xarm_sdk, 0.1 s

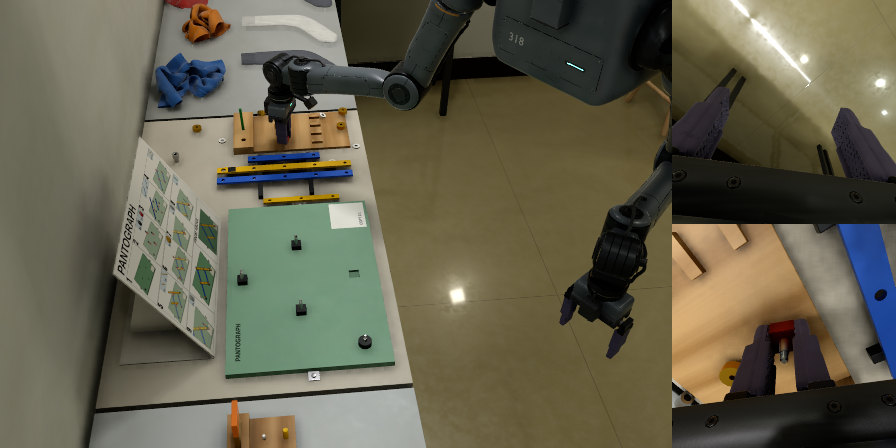R 209 -685 28, 0 0 -100, 82 57 0, 21. L 242 308 128, 0 0 -100, 0 100 0, 94. Base. Camera 1179 676 1220, -48 -56 -67, -76 65 0
right.set_servo_cartesian([209.2, -685.1, 27.6, 179.8, 0.0, 125.1])
right.set_gripper_position(188)
left.set_servo_cartesian([242.2, 308.2, 128.2, -180.0, 0.0, -180.0])
left.set_gripper_position(850)
base.move(0.0, 0.0, 0.0)

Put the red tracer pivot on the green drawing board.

right.set_servo_cartesian([211.5, -680.2, 38.6, 179.8, 0.0, 125.1])
right.set_gripper_position(0)
base.move(0.1, -0.2, 0.0)
